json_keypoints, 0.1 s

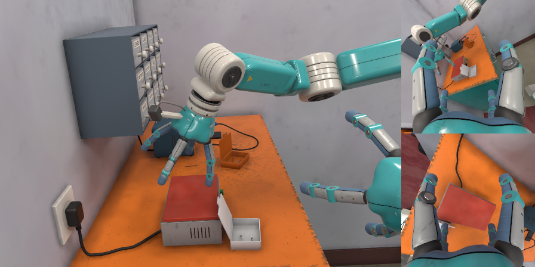R 660 -174 166, 44 -12 -89, -28 -96 -1, 126, tips 0 -73 123, 73 0 123, 0 73 123, -73 0 123. L 398 87 250, 15 -97 -22, -98 -18 12, 126, tips 0 73 123, 73 0 123, 0 -73 123, -73 0 123. Camera 575 519 465, 5 -94 -32, -100 -2 -7
{"right": {"points": [607.3, -159.2, 272.4, 681.0, -103.9, 166.3, 639.9, -244.1, 165.2], "thumb": [0.0, -72.8, 123.4], "index": [73.0, 0.0, 123.0], "middle": [0.0, 72.9, 123.0], "ring": [-72.8, 0.0, 123.1]}, "left": {"points": [380.4, 202.6, 275.9, 326.8, 73.9, 258.9, 469.5, 99.8, 240.9], "thumb": [0.0, 72.7, 123.1], "index": [72.8, 0.0, 123.1], "middle": [0.0, -72.8, 123.1], "ring": [-72.8, 0.0, 123.1]}}

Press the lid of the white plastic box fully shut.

{"right": {"points": [607.4, -159.7, 249.8, 681.0, -104.4, 143.7, 639.9, -244.6, 142.6], "thumb": [0.0, -72.4, 123.5], "index": [72.6, 0.0, 123.7], "middle": [0.0, 72.3, 122.9], "ring": [-72.7, 0.0, 122.6]}, "left": {"points": [380.2, 202.6, 275.9, 326.6, 73.8, 258.9, 469.3, 99.7, 241.0]}}
